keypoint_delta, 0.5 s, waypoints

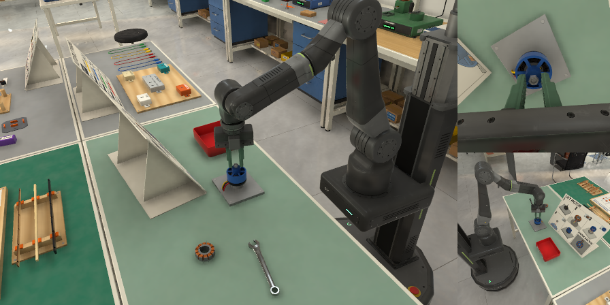R -22 651 894, 0 100 0, 100 0 4, 22. Camera 749, -4 56 82, 100 7 0

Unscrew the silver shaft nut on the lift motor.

R500500501517500540481500457
